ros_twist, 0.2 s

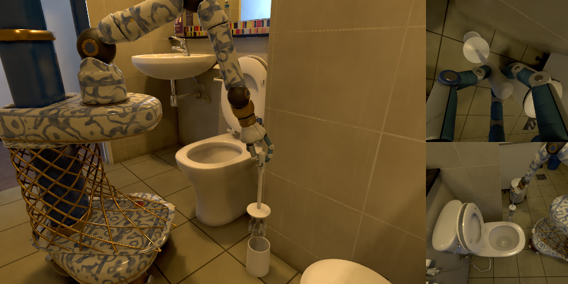R 590 32 539, 35 4 -93, 58 -80 19, 17, tips 0 -18 145, 13 8 145, -16 8 146. Camera 486 -818 940, -8 93 -36, 100 8 -1

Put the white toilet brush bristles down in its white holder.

twist: {linear: {x: 0.000, y: 0.000, z: 0.000}, angular: {x: 0.00, y: 0.00, z: 0.00}}
gripper: {position: 0.025}
thumb: {thumb_x: 0.000, thumb_y: 0.000, thumb_z: 0.000}
index: {index_x: 0.000, index_y: 0.000, index_z: 0.000}
middle: {middle_x: 0.000, middle_y: 0.000, middle_z: 0.000}
